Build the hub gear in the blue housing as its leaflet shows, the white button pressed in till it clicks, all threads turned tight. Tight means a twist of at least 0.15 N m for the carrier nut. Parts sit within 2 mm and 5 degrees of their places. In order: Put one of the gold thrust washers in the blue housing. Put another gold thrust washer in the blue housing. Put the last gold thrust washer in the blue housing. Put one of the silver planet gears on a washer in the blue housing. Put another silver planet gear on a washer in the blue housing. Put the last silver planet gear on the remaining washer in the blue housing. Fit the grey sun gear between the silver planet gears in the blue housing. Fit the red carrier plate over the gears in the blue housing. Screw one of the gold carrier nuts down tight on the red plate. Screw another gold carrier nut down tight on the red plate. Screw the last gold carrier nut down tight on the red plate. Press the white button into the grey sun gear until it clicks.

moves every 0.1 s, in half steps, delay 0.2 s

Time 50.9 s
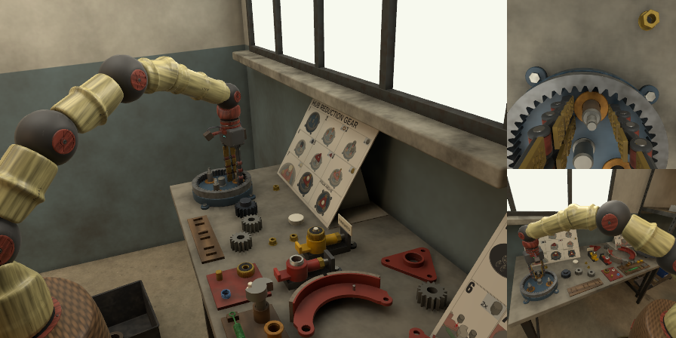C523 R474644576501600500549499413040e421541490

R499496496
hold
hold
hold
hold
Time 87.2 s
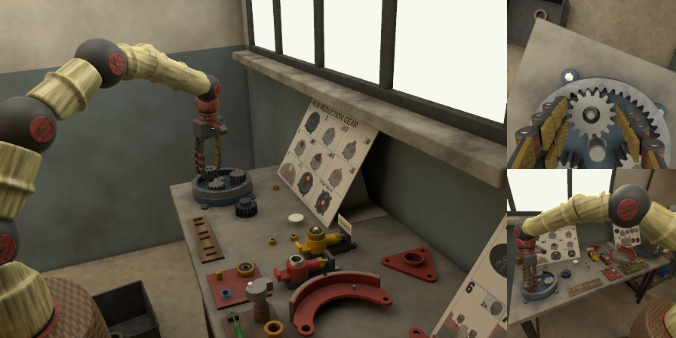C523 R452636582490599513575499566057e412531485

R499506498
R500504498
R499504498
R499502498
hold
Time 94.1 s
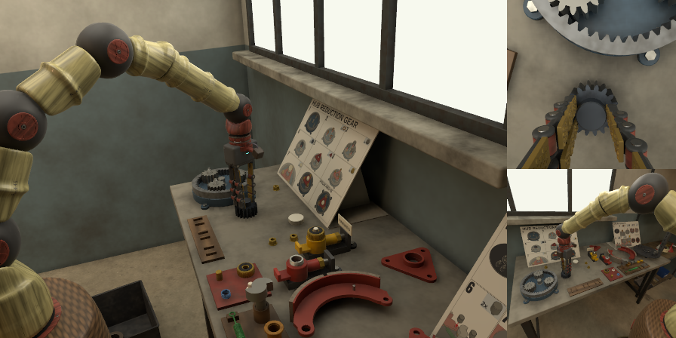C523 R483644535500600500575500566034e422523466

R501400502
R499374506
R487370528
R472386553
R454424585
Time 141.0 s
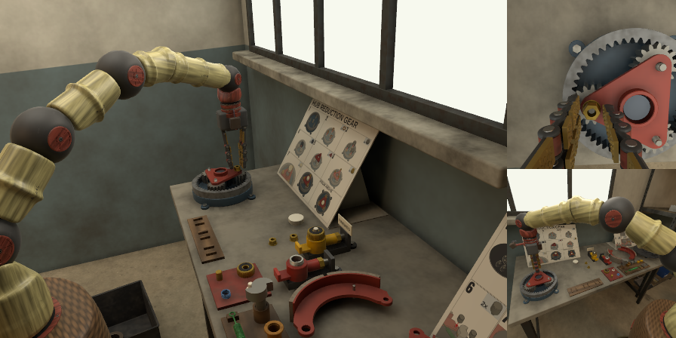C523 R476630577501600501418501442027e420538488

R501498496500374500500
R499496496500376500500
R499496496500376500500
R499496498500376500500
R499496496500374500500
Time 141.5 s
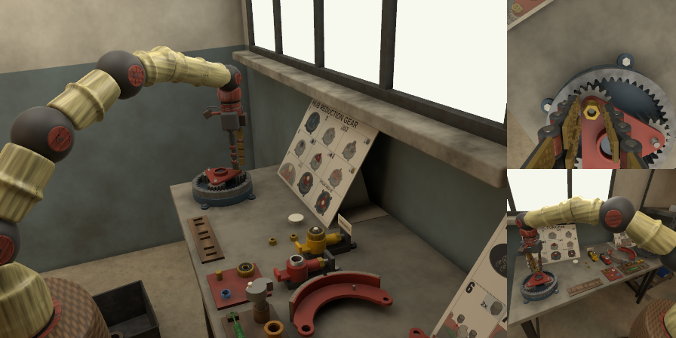C523 R476630577500600501502501400027e420538488

R499496498500374500500
R499496496500376500500
R501496496500376500500
R501496496500376500500
R499496498500376498500
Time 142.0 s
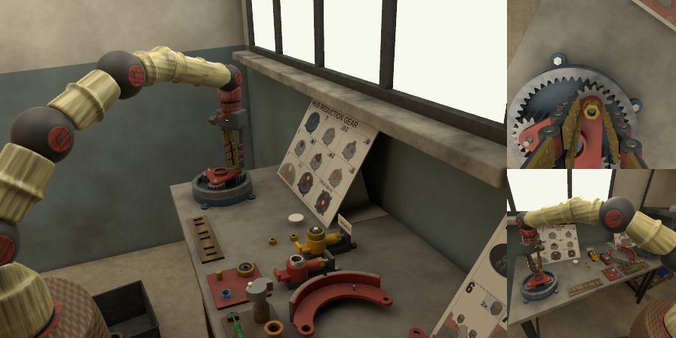C523 R475630577500600501589500455027e420539488

R499496498500376498500
R499494498500374500500
R499496496500374500500
R499500496500376500500
R499502496500376500500
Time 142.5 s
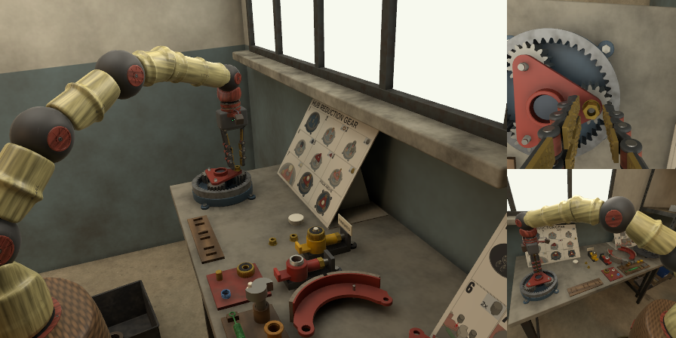C523 R476630577500600501582499558027e420539488

R499506498500376500500
R499508498500382500481
R499504498500418500500
R501498496500458500500
R501494496502486499500
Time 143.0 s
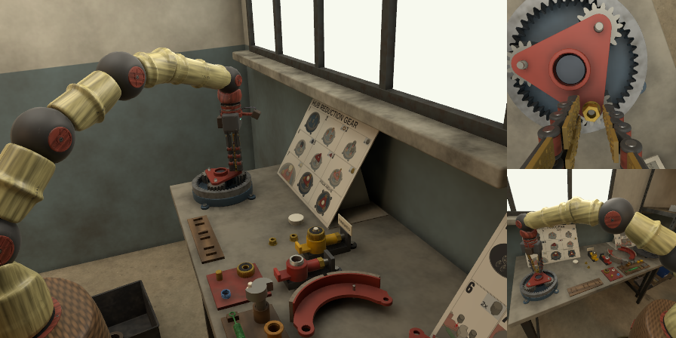C523 R476632577500600501491499600027e421540489

hold
R499496498500500500500
hold
hold
hold
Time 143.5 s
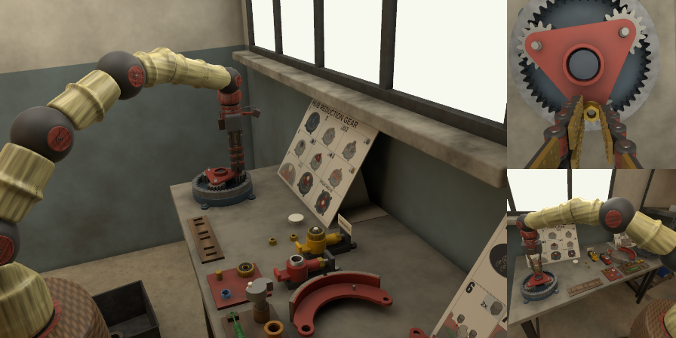C523 R476632577501600501481499598019e421540489

hold
R499496498500548500500
R499496498502596500500
R499498498502622500500
R499498498500624500500
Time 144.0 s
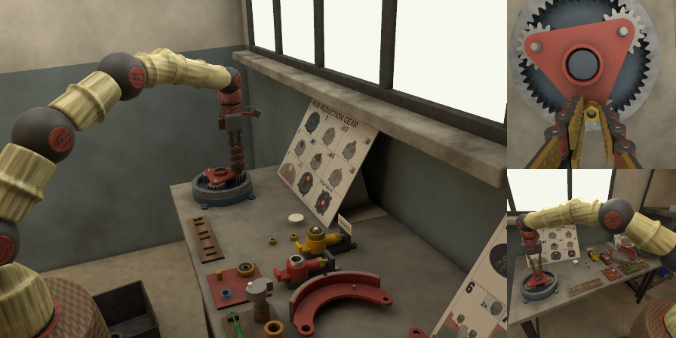C523 R476632577500600501501499600018e421540489

R499498498500624500500
R499498498502626500500
R499498498502626500500
R499498498500624500500
R499496498500624500500
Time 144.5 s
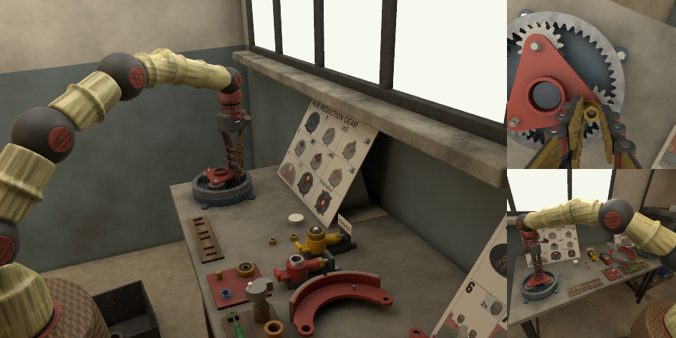C523 R476632577500600501593499537018e421540489

R499496498500624500500
R500496498502626499500
R500496498500626498500
R500496498500626500500
R500496498502624500500
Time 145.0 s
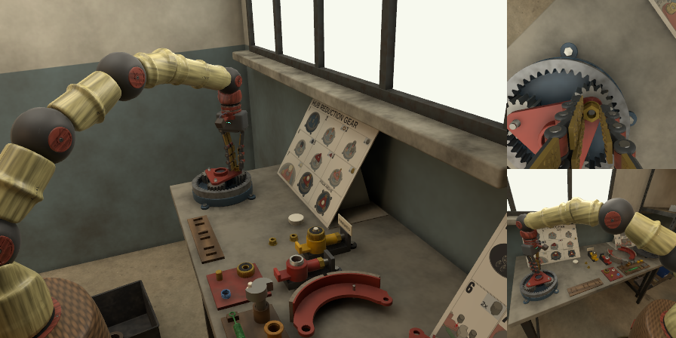C523 R475632577500600501583500444018e421540489

R500496498502624499500
R500496498500624498500
R500496498500626498500
R501496496502626499500
R501496496502624499500
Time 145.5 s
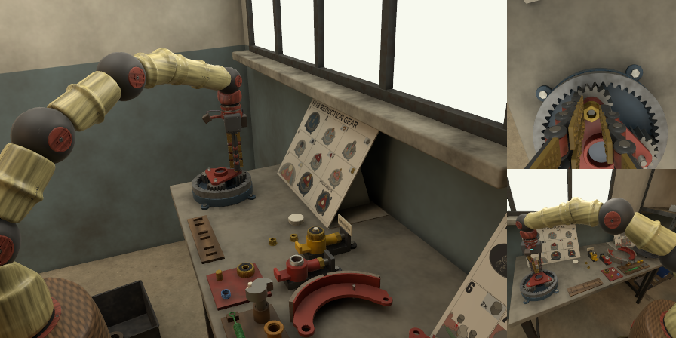C523 R475632577500600501490501401018e421540489

R501496496500624500500
R501496496500624500500
R499496496500626498500
R499496496500626500500
R499496496500618500510
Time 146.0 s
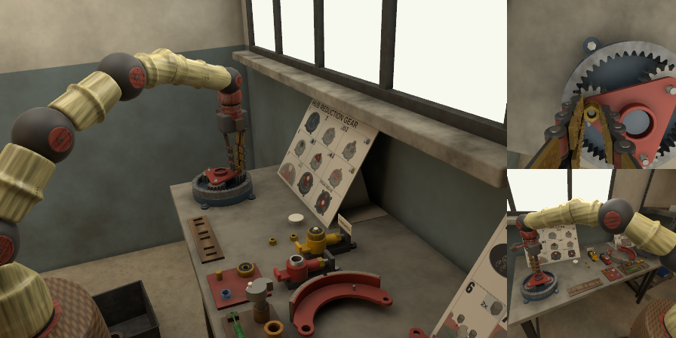C523 R476632577500600501407501462018e421540489

R499496496500582500509
R499496496500542500500
R499496496500514500500
hold
hold
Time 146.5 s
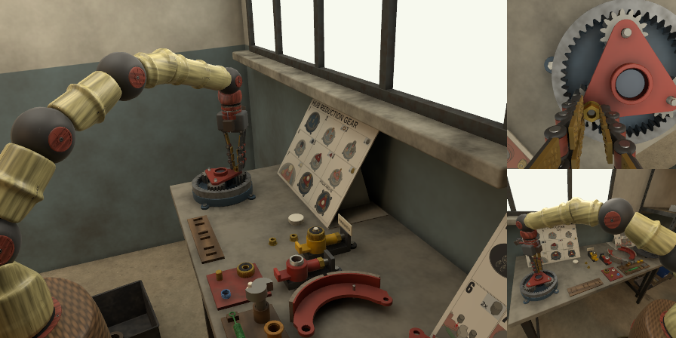C523 R476632577500600501405500532019e421540489

hold
hold
hold
hold
R499492498500452498500
R499486498500404498500
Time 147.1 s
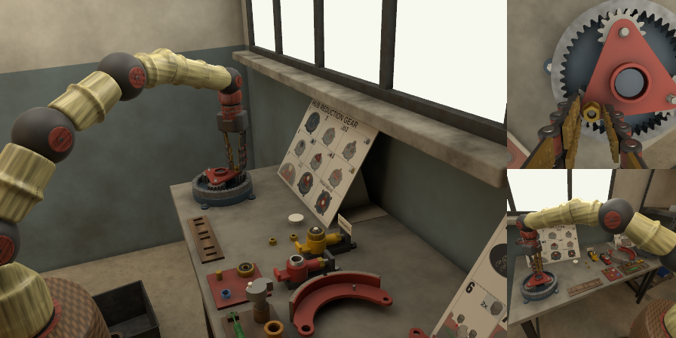C523 R476633577500600501406500533027e421540489

R499484498500378500500
R499486496500376500500
R501492496500376500500
R499494496500376500500
R499496496498376500500
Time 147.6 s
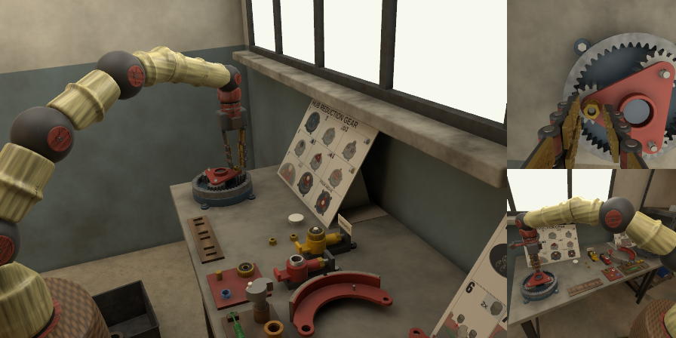C523 R476630577501600501419502442027e420538488

R499496496498374500500
R499496498500374500500
R499496498500376500500
R499496496500376500500
R499496496500376500500
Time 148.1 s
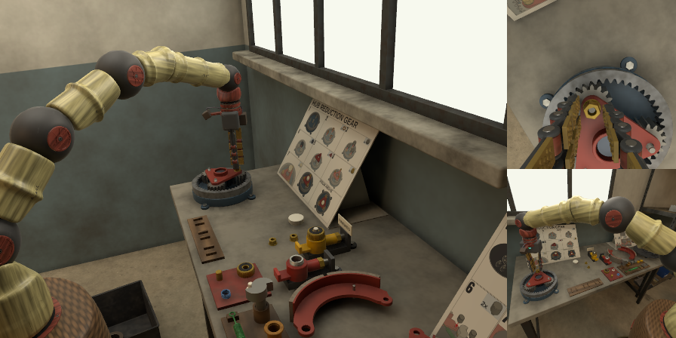C523 R476630577501600501513501401027e420538488

R501496496500376500500
R500496498498376500500
R499496498498376500500
R499496498500374500500
R499496496500374500500
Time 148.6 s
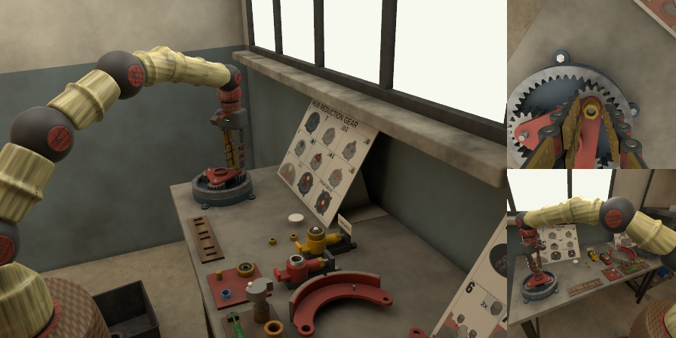C523 R476630577501600501593499464027e420539489

R499496496500376500500
R499496496500376500500
R499496498500376500500
R501500496500376500500
R499504498500376500500
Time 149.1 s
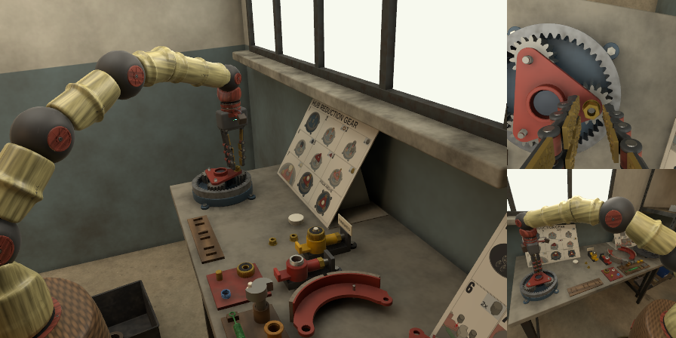C523 R476630577501600501575499566027e420539488

R499508496500376500500
R499506498500382498481
R499502496500416498500
R499498498500458500500
R499496496500486500500
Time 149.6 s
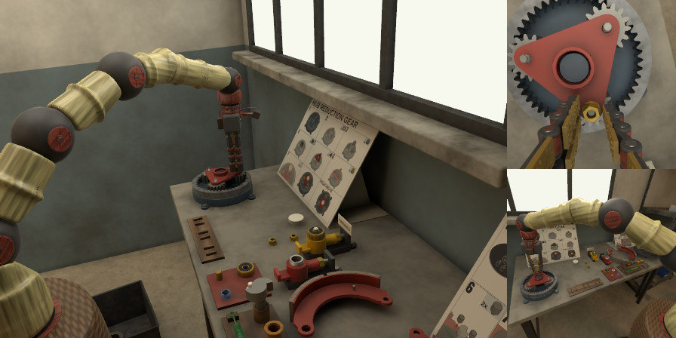C523 R476632577501600501487499599027e420539489

hold
hold
hold
hold
hold
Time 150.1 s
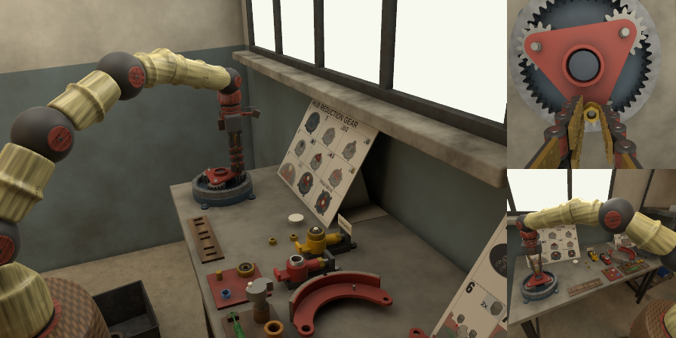C523 R476633577501600501481499598018e420539489

hold
hold
R499494498
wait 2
R499492498500546500500
R499494498502594500500
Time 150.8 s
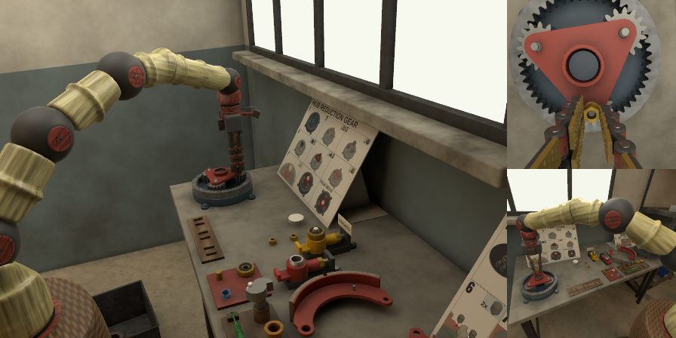C523 R476633577501600501481499598018e420539489

R499494498502620500500
R499494498502622500500
R499494498502622500500
R499494498502622500500
R499494498502622500500
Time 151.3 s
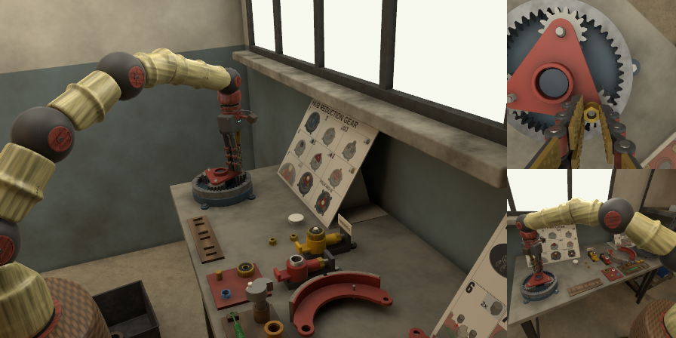C523 R476633577501600501568499574018e420539489

R499494498502622499500
R499494498502622499500
R499494498502622499500
R499494498502622500500
R499494498502622500500
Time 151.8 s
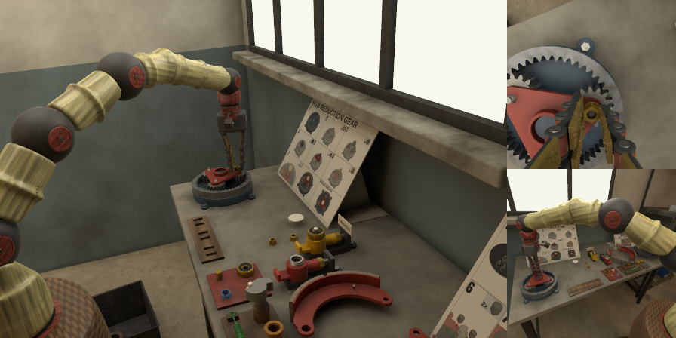C523 R476633577501600501597499477018e420539489

R499494498502622500500
R499494498502622499500
R499494498502622499500
R499494498502616499500
R499494498502588500500
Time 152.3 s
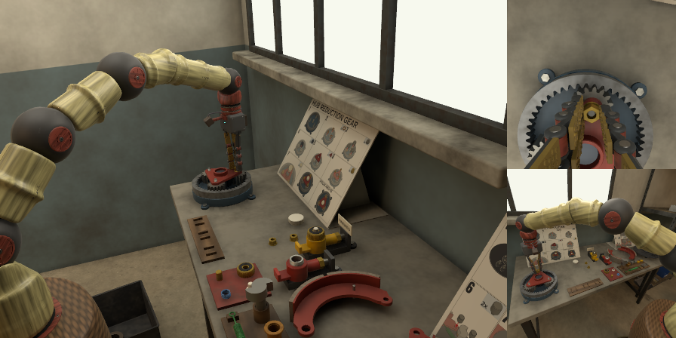C523 R476633577501600501528500404018e420539489

R499494498502560500500
R499492498502542500500
R499492498502538500500
R499492498502538500500
R499492498502538500500
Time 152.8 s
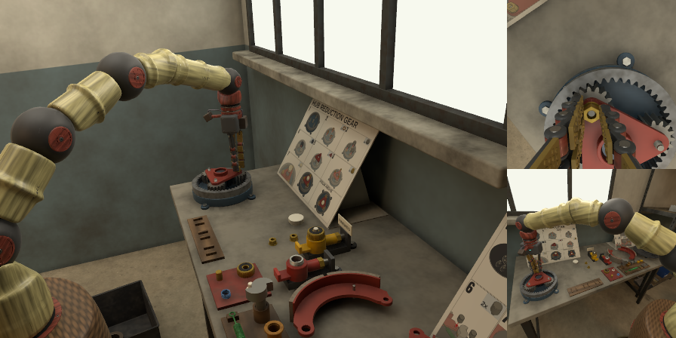C523 R476633577501600500470501405018e420540489

R499492498502538500500
R499496496500490500500
hold
hold
hold
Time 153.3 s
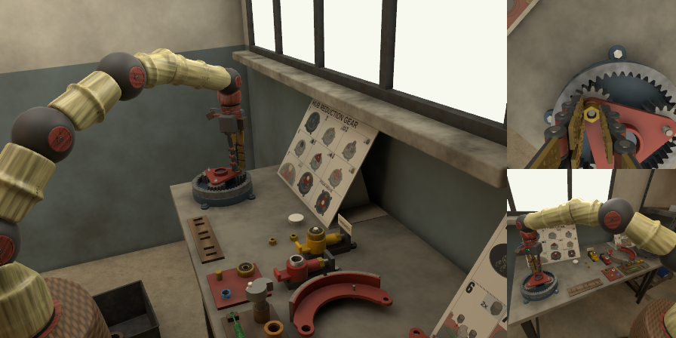C523 R476633577501600501464501407018e420539489

hold
R499496496500498500510
R499496496500498500508
hold
hold
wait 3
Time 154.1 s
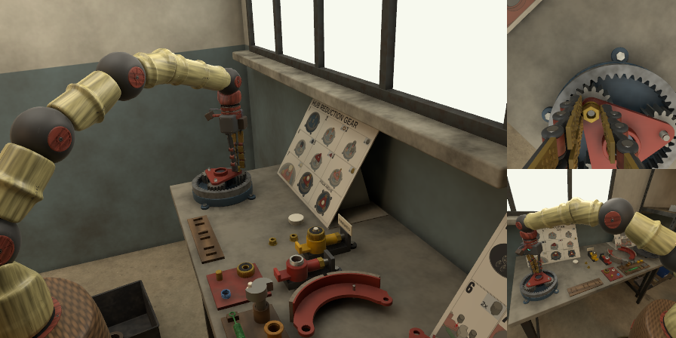C523 R475633577501600501465501406026e420540489

hold
R499472496500498500509
R500450490500494500500
R507432471500482500500
R514442442500466500500
R527462410500446500500
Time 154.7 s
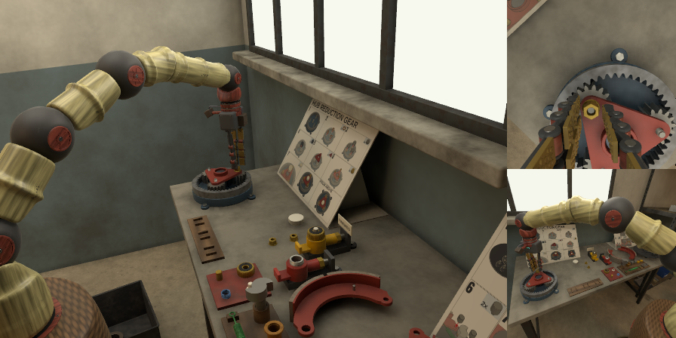C523 R476627576501600501468501405028e420536486

R533482385500432502500
R536494371500424502500
R539496369500422502500
R537496369498420501500
R536496371498420501500
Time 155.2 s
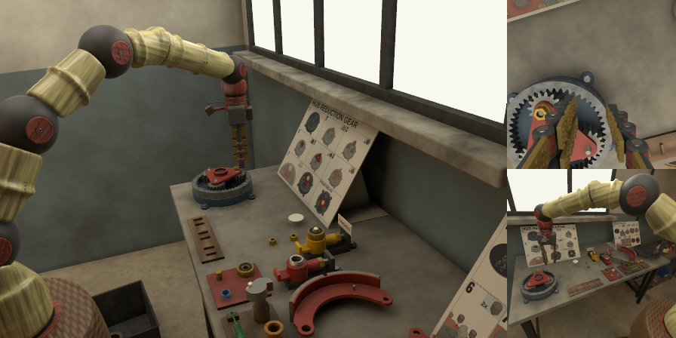C523 R483621551501600501520501402035e420520469

R536496371498420500500
R539496369500422500500
R539496369498422500500
R538500371498422500500
R535512377498422501500
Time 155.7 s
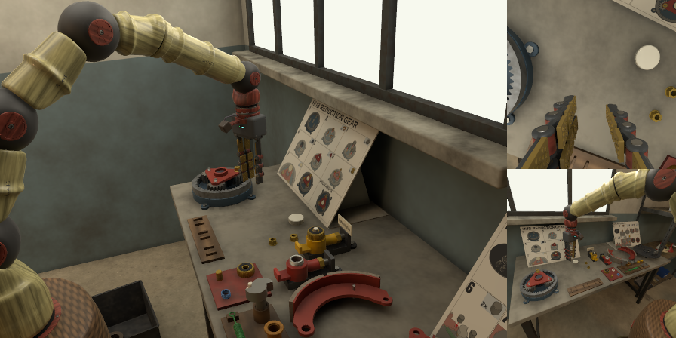C523 R493621519500600502577501437035e420510451

R532528386498426501500
R526554414500434500500
R516576444500446500500
R504576474498466500500
R500558492
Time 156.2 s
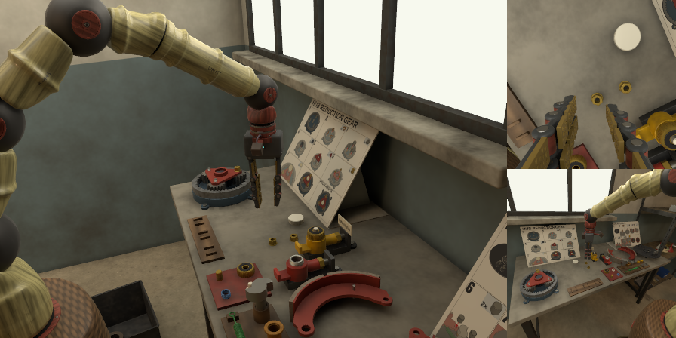C523 R501629492500600501600500494035e424510442

R498528500499496498500
hold
hold
hold
hold
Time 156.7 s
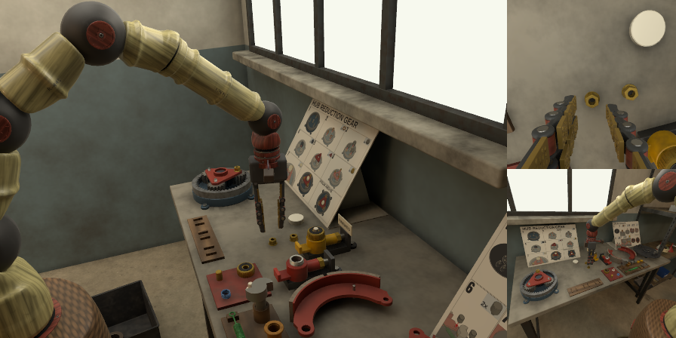C523 R502639490500600500600500505035e427513443

hold
R498498500
R498498500
R498500500
R500498500
hold
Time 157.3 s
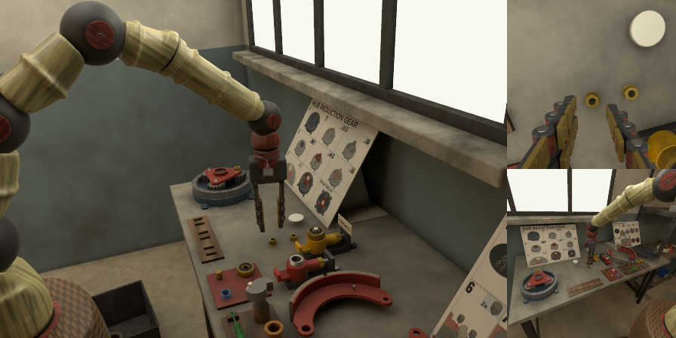C523 R501640490500600500600500505035e427513444

hold
hold
R499512498500502500500
R499530498
R499544496500502500500
R499544496502502500500
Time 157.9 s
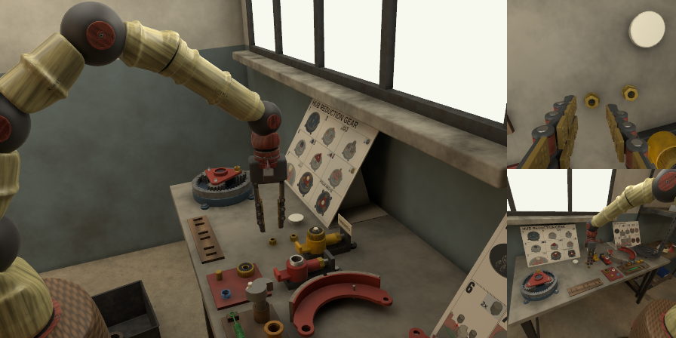C523 R502641491500600500600500504035e428514444

R499536498502502500500
R499524498
R498510500
R499502498
hold
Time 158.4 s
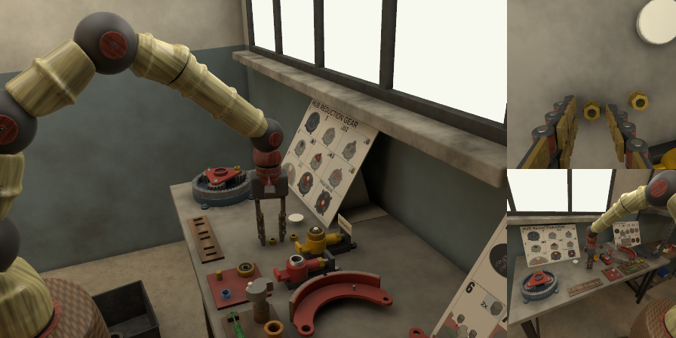C523 R502651490500600500600500503035e431518446

R499496498500500500474
hold
hold
hold
hold
hold
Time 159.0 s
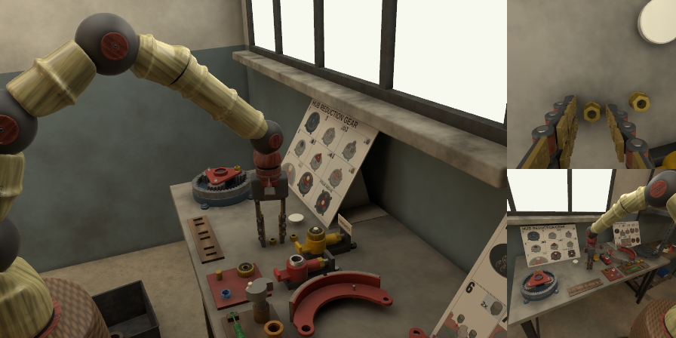C523 R502651490500600500600500503033e431518446

hold
hold
hold
hold
hold
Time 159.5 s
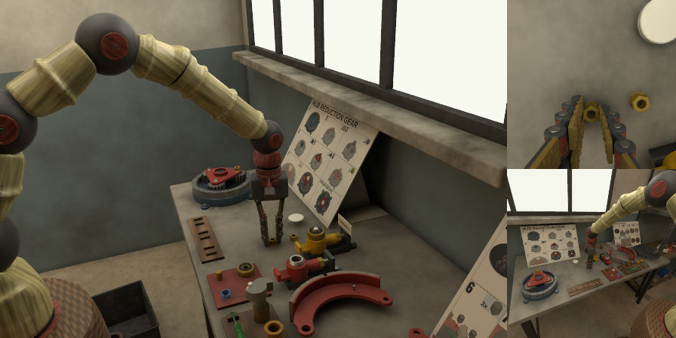C523 R502651490500600500600500503018e431518446

hold
hold
hold
R498474500
R498448500500498500500
R500412500500480500500
